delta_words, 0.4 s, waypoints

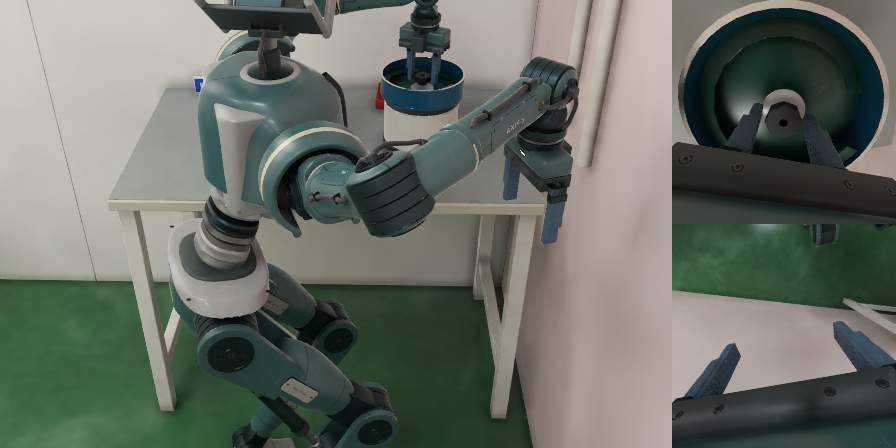R 275 662 971, 0 100 0, -29 0 96, 110. L 192 789 1744, 0 100 0, 88 0 -48, 49. Base. Camera 977, -1 57 82, 100 2 0

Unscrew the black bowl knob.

R right 0 L right 0 ccw 18 close 23 B500500500
